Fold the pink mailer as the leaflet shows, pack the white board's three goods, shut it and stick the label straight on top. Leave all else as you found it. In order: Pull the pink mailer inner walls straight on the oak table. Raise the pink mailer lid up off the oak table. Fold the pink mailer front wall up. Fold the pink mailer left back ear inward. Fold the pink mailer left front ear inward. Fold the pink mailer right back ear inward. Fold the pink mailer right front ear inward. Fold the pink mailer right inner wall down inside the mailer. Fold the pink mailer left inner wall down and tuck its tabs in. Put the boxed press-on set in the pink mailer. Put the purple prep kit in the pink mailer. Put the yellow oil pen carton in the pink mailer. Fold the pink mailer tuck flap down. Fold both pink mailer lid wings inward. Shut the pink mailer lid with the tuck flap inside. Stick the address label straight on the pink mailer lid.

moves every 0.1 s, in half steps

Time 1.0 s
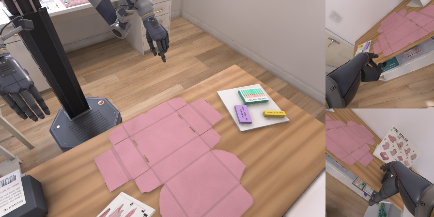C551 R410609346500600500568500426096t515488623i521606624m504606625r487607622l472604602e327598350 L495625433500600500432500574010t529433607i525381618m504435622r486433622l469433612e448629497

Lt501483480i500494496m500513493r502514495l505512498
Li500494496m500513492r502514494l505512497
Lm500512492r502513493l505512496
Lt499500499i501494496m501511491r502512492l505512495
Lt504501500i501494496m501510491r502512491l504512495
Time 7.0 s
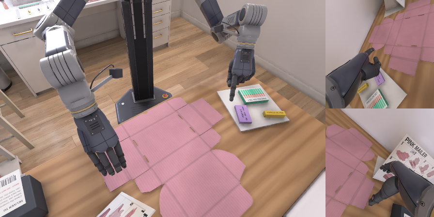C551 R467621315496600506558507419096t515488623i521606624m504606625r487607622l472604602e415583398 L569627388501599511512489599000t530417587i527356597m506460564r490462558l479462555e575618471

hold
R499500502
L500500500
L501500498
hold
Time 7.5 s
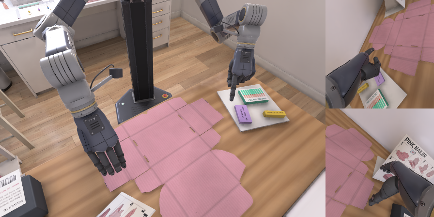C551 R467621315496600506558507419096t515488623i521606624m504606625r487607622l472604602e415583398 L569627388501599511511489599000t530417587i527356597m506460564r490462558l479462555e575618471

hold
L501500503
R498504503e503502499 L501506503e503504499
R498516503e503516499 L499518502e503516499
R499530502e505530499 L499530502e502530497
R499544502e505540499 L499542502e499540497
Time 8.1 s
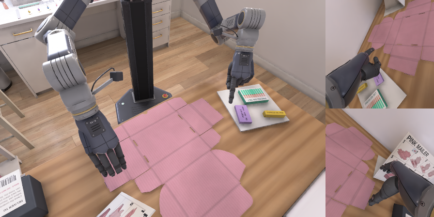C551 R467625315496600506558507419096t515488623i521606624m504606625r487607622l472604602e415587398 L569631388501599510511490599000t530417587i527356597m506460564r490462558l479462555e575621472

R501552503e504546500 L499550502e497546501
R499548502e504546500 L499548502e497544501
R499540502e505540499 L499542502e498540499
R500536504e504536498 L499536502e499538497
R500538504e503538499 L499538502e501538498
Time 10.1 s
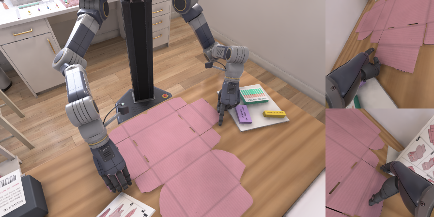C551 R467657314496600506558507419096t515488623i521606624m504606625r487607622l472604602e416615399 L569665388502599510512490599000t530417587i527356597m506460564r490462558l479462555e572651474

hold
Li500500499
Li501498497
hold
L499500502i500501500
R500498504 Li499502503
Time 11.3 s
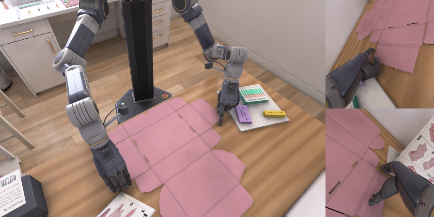C551 R467657314496600506558507419096t515488623i521606624m504606625r487607622l472604602e416615399 L569665388501600510512490599000t530417587i526357598m506460564r490462558l479462555e572651474

R499514506 L500500504i501503504
R494514510 L493500512i501502502
R486506520 L483500525i501498497
R479504527 L477502531i501496494
R477502531 L475502534
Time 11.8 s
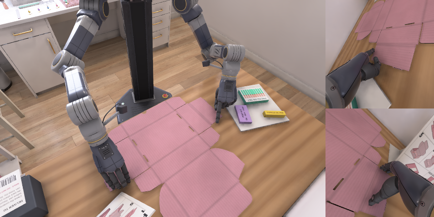C551 R465659318497600505558506419096t515488623i521606624m504608625r487607622l472604602e411619401 L566665392501600510512490599000t530417587i527357598m506460564r490462558l479462555e570653477

R477502531m500497501 L476500533i502496494
R478502529e470508512 L479500532i502496494
R478502529m500496501 L476500533i502496494
R478502529 L476498533i501496494
R480502530 L477498531i500496494
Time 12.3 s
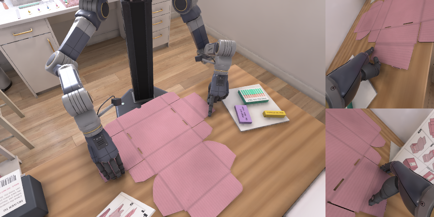C551 R460659325497600505558506419096t515488623i521606624m504608625r487607622l472604602e402623406 L560665401502599510512490599000t530417587i528354593m506460564r490462558l479462555e566658482

R480502530m500496501 L477500531i499496494e489510519
R478502529 L479500532i499498497e489510519
R478502529 L479500532i499501501
R484502523 L483500525i500502503
R490502513 L493498512
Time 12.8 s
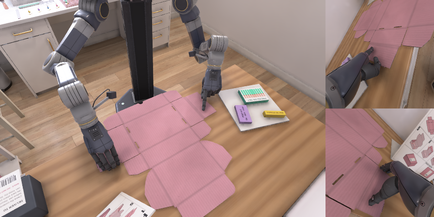C551 R455659332497600505558506419096t515488623i521606624m504607625r487607622l472604602e396627411 L554665409502599510512490599000t530417587i526353593m506460564r490462558l479462555e561661487

R497502505 L498500503i501498498
Rm500496500 Li502498496
Li502498496
R506486510502502501500 L505486496500502500500i500504504
R520456525500504500500 L513464485497506501500i499505506
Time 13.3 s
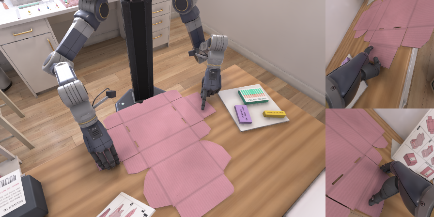C551 R455659333497600506558506419096t515488623i521606624m504605625r487607622l472604602e396627411 L554665409501599511512489599000t530417587i528352590m506460564r490462558l479462555e562660487

R536448546497504498500m500501500 L526460471495514501500i498504506
R548470572495504497500m500503500 L537476459491524504500
R553492588495506497500e495522516 L543492453489530507500
R553496591495508497500 L544498452486534508500
R555496592495506497500 L544498452485534505500
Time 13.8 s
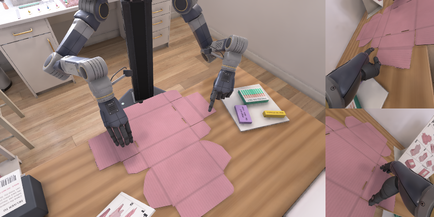C551 R468651352500600501553501415096t515488623i521606624m504606625r487607622l472604602e395631414 L564659397498600502536498593000t530417587i526356597m506460564r490462558l479462555e572653480

R555496592497506498500 L544500452485534505500
R556496590497506498500 L543500453487534506500
R556498590495506497500e525514496 L544500452487534506500
R553496591495506497500e530510492 L544500452485534505500
R553496591496506495500e541510489 L544502452485534505500
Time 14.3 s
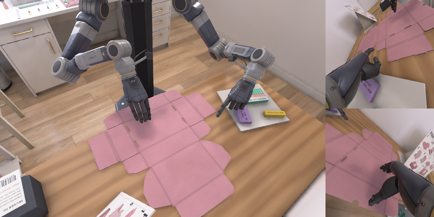C551 R484650377502600495548495412096t515488623i521606624m504606625r487607622l472604602e401636414 L576659382491599492564512576000t530417587i526356597m506460564r490462558l479462555e579643470

R542498571498504496500 L534500465490526506500
R518498533 L515498486
L501498498498502499500
hold
R497500501
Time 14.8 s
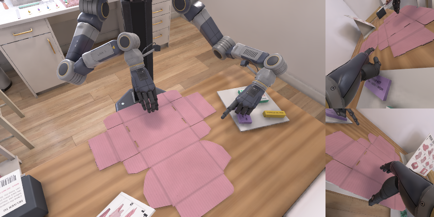C551 R490650386504600494546493411096t515488623i521606624m504606625r487607622l472604602e406637413 L581659377487599488572517567000t530417587i526356597m506460564r490462558l479462555e581637465

hold
hold
R500502500
hold
hold
hold
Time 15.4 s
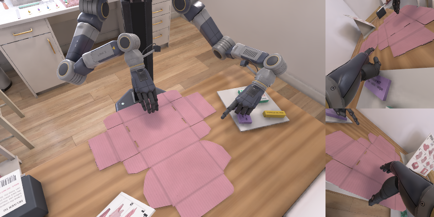C551 R490650386504600494546493411096t515488623i521606624m504606625r487607622l472604602e406638413 L581659377488599488572517567000t530417587i526356597m506460564r490462558l479462555e581637465

R476498465502500501500 L487496515505486496500
R454500427505498503500 L472494528510474494500
R446500413505498503500 L466492531511470493500
R448498414503498502500 L466494531511470493500
R448498414503498502500e474478497 L469494530513470494500e493518524
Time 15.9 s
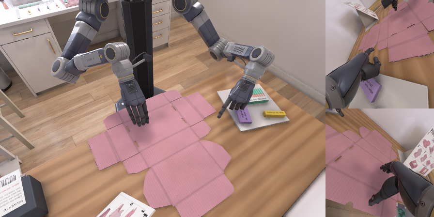C551 R479650369501600498547498412096t515488623i521606624m504606625r487607622l472604602e399635414 L575658383495600494556508582000t530417587i526356597m506460564r490462558l479462555e578645472

R450500415505498503500e479474492 L469494530513470494500
R450500415505498503500e487474490 L470494531513470494500
R450500415503496502500 L469494530512472495500
R449498417503498502500 L469494530510470494500
R450500418503498502500 L471500530511472493500
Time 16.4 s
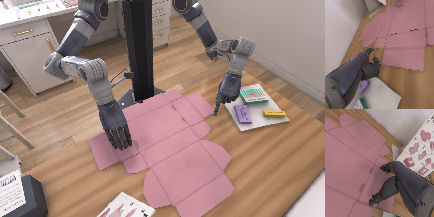C551 R465651345499600504550504413096t515488623i521606624m504606625r487607622l472604602e396628411 L566657392501600505530495595000t530417587i526356597m506460564r490462558l479462555e576649476

R453506422503498502500 L477512524509480496500
R459514432503498502500 L487522515505488499500
R475528463 L493528508
R492538491 L497528505
R496528502 L500516504
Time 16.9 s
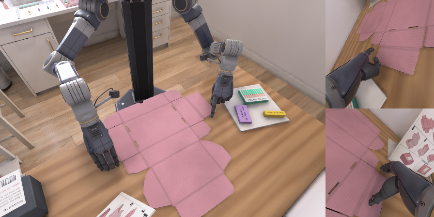C551 R456657331497600507551507414096t515488623i521606624m504606625r487607622l472604602e399626409 L563663396502599510520490598000t530417587i526356597m506460564r490462558l479462555e572653479

hold
hold
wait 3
R501498503
R501496503
hold
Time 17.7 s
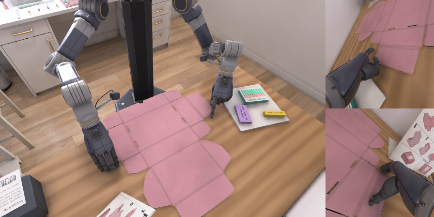C551 R456658331497600506551507414096t515488623i521606624m504606625r487607622l472604602e398627409 L563663396502599510520490597000t530417587i526356597m506460564r490462558l479462555e572653479

hold
hold
R498506503 L498508503
R497510505e495500501 L496514507
R499508506500498500500 L491510516501496498500
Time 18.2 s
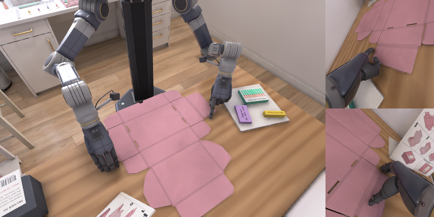C551 R456659331497600506551506414096t515488623i521606624m504606625r487607622l472604602e398627410 L563665397502599510520490598000t530417587i526356596m506460564r490462558l479462555e571654480

R498502508500496500500 L485502526501494498500
R498502508502494501500 L480500530500496500500i501501502
R497502505502494501500 L480500530500496500500i501502503
R499502506502494501500 L480500530502496501500i502503503
R498502508500494500500m501498501 L482500531502494501500i503498497
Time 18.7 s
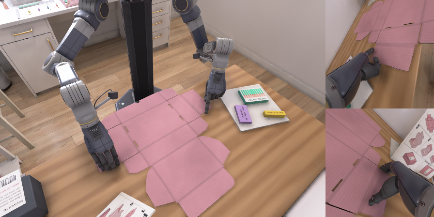C551 R455659332497600505555506417096t515488623i521606624m503608625r487607622l472604602e397627410 L557665404502600510515490598000t530417587i527356597m506460564r490462558l479462555e566658485

R498502508500494500500 L481500533i503496494e487510518
R499500506502496501500m501497501 L481500528500496500500i502497495
L490500517i499499498
R498502503502498501500m501496501 Li498503504
L499500502i498504505
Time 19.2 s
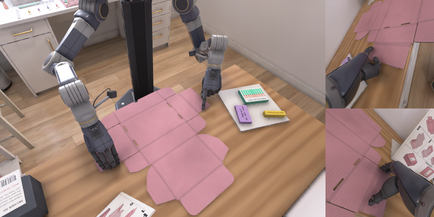C551 R455659333497600505558506418096t515488623i521606624m504608625r487607622l472604602e396627411 L555665409501600510512490599000t530417587i528353593m506460564r490462558l479462555e562661489

Li498504506
R501496505 L500496500i498506508
R515472518500502500500 L509476492500502500500i498507508
R528446535498504499500m500497500 L519458479499508502500i498509510
R542456559497504498500m500501499 L532466465494518503500i499503503
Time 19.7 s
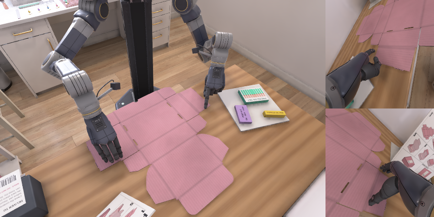C551 R459652338497600504556505417096t515488623i521606624m505604626r487607622l472604602e396626410 L557660405501600509517491598000t530417587i525362603m506460564r490462558l479462555e567658485

R552482581495506497500 L541484457490528506500i501497497
R555496592495506497500m499502500e497526517 L544494452487534506500i501495494
R555496592495506497500e502522513 L545498450485534505500i501496495
R555496592495506497500e511522509 L544500452485534505500
R555496592496506495500e520520505 L544500452487534506500
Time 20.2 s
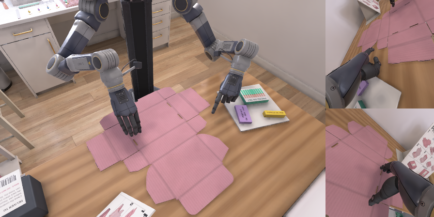C551 R474651360500600499552499414096t515488623i521606624m504606626r487607622l472604602e396633415 L568659393497600499545503590000t530417587i526357597m506460564r490462558l479462555e576650479

R553498591498506496500e525518501 L544500452487534506500
R554498589497506498500e534514494 L544500452485534505500
R556496590495506497500e541512489 L544500452485534505500
R552496586495506497500e545510487 L542502455487532506500
R530498552e531504490 L527500474492518502500
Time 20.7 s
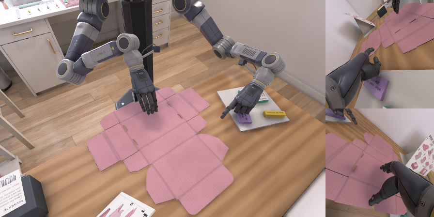C551 R490650386503600493546493411096t515488623i521606624m504606626r487607622l472604602e405637413 L581659377487599489571517568000t530417587i526357597m506460564r490462558l479462555e582638467

R508498518 L506498494497506501500
hold
hold
R498500499 L501500503
hold
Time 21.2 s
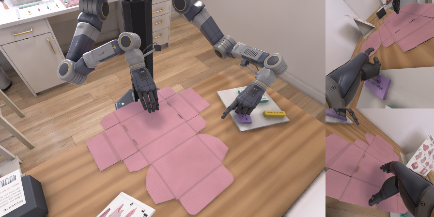C551 R490650386503600494546493411096t515488623i521606624m504606626r487607622l472604602e407637413 L581659377487598488572517567000t530417587i526357597m506460564r490462558l479462555e582637466

R497518501499500497500 L498500499
R492550502496500495500 L495502497
R488554505490500494500 L492502498498502499500
R490528506482500487500e464534551 L490504497
R493508508478500482500 L490504497499504502500
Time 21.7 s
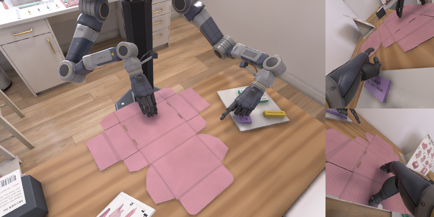C551 R489659387511598484545481413096t515487623i521606624m504606626r487607622l472604602e400645423 L580660376487598488573518566000t530417587i526357597m506460564r490462558l479462555e582637465

R493502508478500482500 L493504496
R494502506477500484500 L493502496500502500500
R494504506477500484500 L493502496500502500500
R494506506476500481500 L493504496
R494506506476500481500 L493504496498502499500
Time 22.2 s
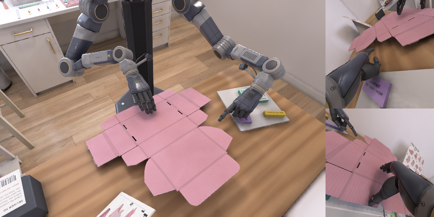C551 R488659388526589463540455420096t515487623i521606624m504606626r487607622l472604602e392653440 L578661375486598488574518565000t530417587i526357597m506460564r490462558l479462555e581637464

R497504505482500487500 L479504488497502501500
R498502503 L460504472
R497502501498500499500t500501501 L449506464497500505500
L447510464492500509500
R500500500 L447514464489500512500
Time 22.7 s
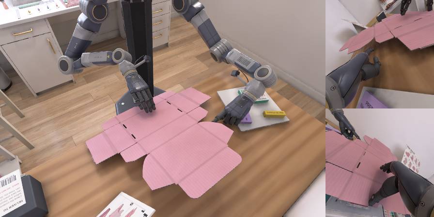C551 R488660388529586458538449423096t515487623i521606624m504606626r487607622l472604602e389653446 L567664366481597484574525563000t530417587i526357597m506460564r490462558l479462555e577638459

L448516465487500515500
Rt500502501 L448514465488500514500
L448512463490500510500
L446508462491500508500e481500482
L445506463494500506500
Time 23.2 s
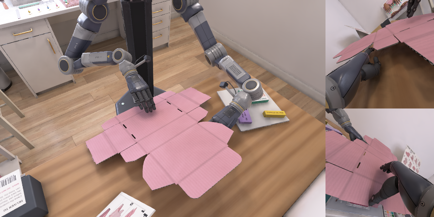C551 R488659388529586458538450423096t515488623i521606624m504606626r487607622l472604602e389653446 L552667355471592475570539560000t530417587i526357597m506460564r490462558l479462555e570641455

R498498499505500503500 L458502473495500504500
R500498496515500511500 L479500488495500504500
R505498496521500515500 L494502499496502502500
R505496499525500517500e533486438 L497502501
R502496501524500519500t499500500 L497500501499502502500
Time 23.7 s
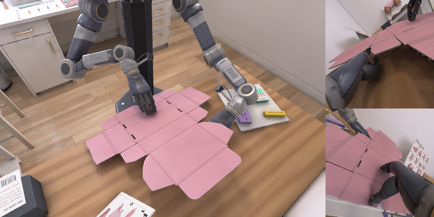C551 R488659387518595475543469415096t515489623i521606624m504606626r487607622l472604602e395652436 L547668352468591473570542558000t530417587i526357597m506460564r490462558l479462555e567641453

R499496502524498519500t500499500 L496500502498504503500
R500498500525500517500
R501504498525500517500 L496498502499502502500i501499500
R502510497527500518500m500499500 L497500501499502502500i501499499
R503516495528500519500 L497500501496504502500
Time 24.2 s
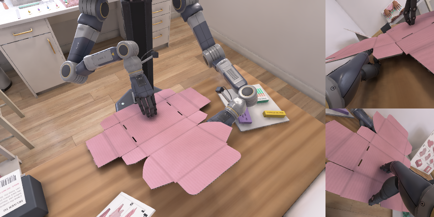C551 R488658387503600496546495411096t515488623i521606624m504609624r487607622l472604602e403645421 L546669352465590473571544555000t530417587i527357598m506460564r490462558l479462555e566640452

R504520498523500516500m500497501 Li501498497
Rm500497502 L498496499
R499518502m501497503
Rm501496503 Li500496494
Li499496494
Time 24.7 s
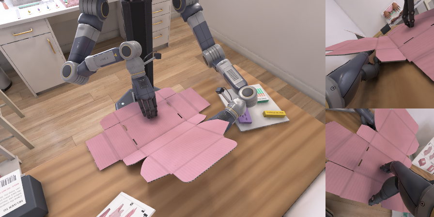C551 R489659387499600501546501411096t515488623i521606624m504608624r487607622l472604602e407642417 L546669352464589472571546554000t530417587i527356597m506460564r490462558l479462555e566640451

R498516503m501496503
Li499496494
L500494500i500496494
Rm501496502 Li501496494
Li502496494
Rm501495502 Li503496494
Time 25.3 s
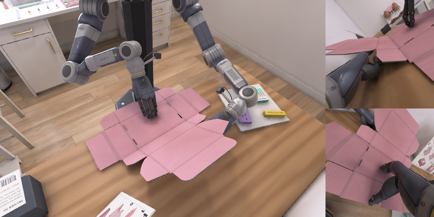C551 R489659387499600501546501411096t515488623i521606624m504607625r487607622l472604602e407642417 L546669352464589472571546554000t530417587i526355595m506460564r490462558l479462555e566640451

Li504496494
hold
Li502496494
Li500496494
Li497496494
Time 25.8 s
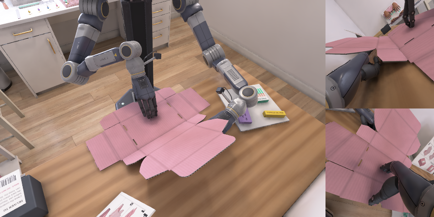C551 R489659387499600501546501411096t515488623i521606624m504607625r487607622l472604602e407642417 L546669352464589472571545554000t530417587i529351590m506460564r490462558l479462555e566640451

Rm502494502 Li496497496
Li495499499
Rt499490496 Li497501502
Rt498483492 Li501503505
Rt498483492 Li505505507
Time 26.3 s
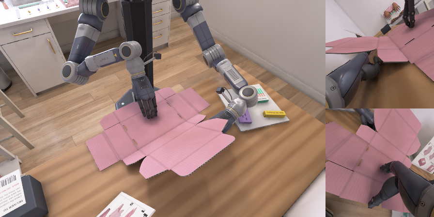C551 R489659387499600501546501411096t514479620i521606624m504607625r487607622l472604602e407642417 L546669352464589472571546554000t530417587i524351590m506460564r490462558l479462555e566640451

Li508505507
Li508505505
hold
Li501500499
Li496498497
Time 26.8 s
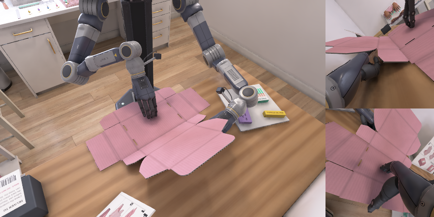C551 R489659387499600501546501411096t514475618i521606624m504607625r487607622l472604602e407642417 L546669352464589472571545554000t530417587i532359599m506460564r490462558l479462555e566640451

Li491497496
Li489496495
Li490497496
Li495500500
Li504503505
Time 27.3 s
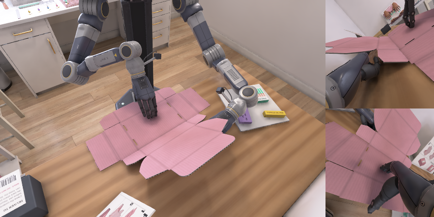C551 R489659387499600501546501411096t514474617i521606624m504607625r487607622l472604602e407642417 L546669352464589472571545554000t530417587i518355594m506460564r490462558l479462555e566640451

L496496502500502500500i511504507
R497520505501500498500 L486484504498510503500i511503504
R498524508493500496500 L475472507494520506500i504500500
R497526510491500495500m501495502e481518524 L468466511496520502500i501496494
R497524510492498493500 L468468516501518498500i499495494
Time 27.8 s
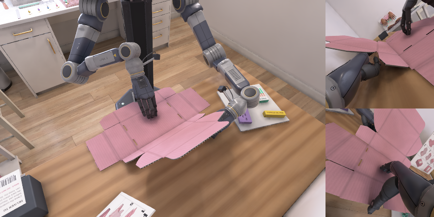C551 R489661387503600493545492411096t514473617i521606624m504607625r487607622l472604602e404645421 L542664353458587475575549545000t530417587i528359600m506460564r490462558l479462555e566638449

R496524507491498495500 L467472520503514495500i498495494
R499524506491500495500 L470474524505508491500
R499524506491500495500 L470478529505504487500i500496494
R498524503492498493500t500495497 L469484533506502485500i504496494
R498524503492498493500t500495496 L470488536510500483500i508496495
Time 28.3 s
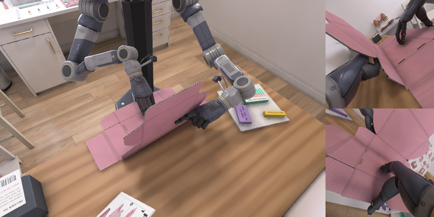C551 R488663387511597479545476414096t513472616i521606624m504608626r487607622l472604602e399651430 L534657360465592482582539542000t530417587i523355595m506460564r490462558l479462555e567640451

R501522503490500494500t499495496 L473492538512496479500i512497495
R501522503490500494500 L480494539511492477500i512497494e513504517
R499522502490500494500t497501500 L485496542512492475500i511499496
R499522502490500494500t496505503 L487496543515490474500i505502501
R502522501490500494500t495505503 L489496540516488477500t500500498i497507509
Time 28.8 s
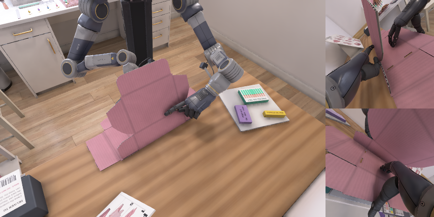C551 R488666387517592466542462418096t510467612i521606624m505608626r487607622l472604602e394654440 L529656372487599492584515552000t530417587i536352589m506460564r490462558l479462555e569641455

R502518501491500495500 L492498534514488480500t499503500i489509512
R502516501493498496500 L493500528512490484500t499505502i488507509
R501516498493498496500 L495502525511492485500t499506503i488506507
R501514498495500497500t506498500 L495506525509492484500t500505502i491504504
R501514498495500497500t509497499 L495508525509492484500t501503499i498501501
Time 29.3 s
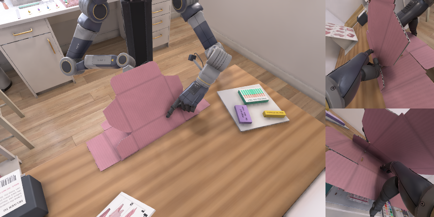C551 R488667387522588458541453422096t508470614i521607624m505609626r487607622l472604602e391654445 L528656380503600502579496562000t528421586i518361601m506460564r490462558l479462555e570641456

R503514499495500497500t512498499 L494512522509494489500
R503512499498500496500t510498498 L495510516506498494500
Rt505500500 Lt503492498i512496496l499500500
Rt494502501 Lt504490496i512496496
Lt505489494i512497496
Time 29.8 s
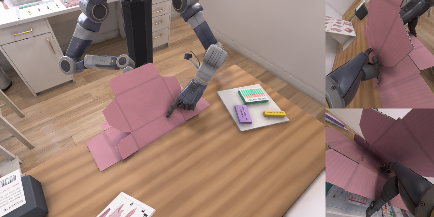C551 R489668387524586455540449424096t516469613i521607624m505609626r487607622l472604602e390654447 L529656382507600506575491565000t531415581i521354593m506460564r490462558l478462555e571641456

Lt504493497i512501500
Lt501500503i511504504
Lt498508508i511508509
hold
hold
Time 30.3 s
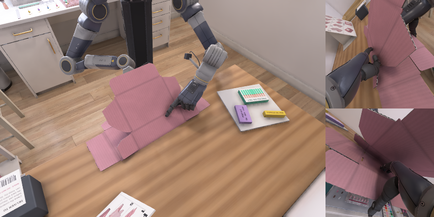C551 R489668387524586455539449423096t512470614i521607624m505609626r487607622l472604602e390654447 L529656382507600505575491566000t531414583i524355594m506460564r490462558l478462555e571641456

Lt498504505i504503504
Lt496504504i506504506
Lt496505503i509505506
Lt497506504i511507509
Lt499505502i511509509
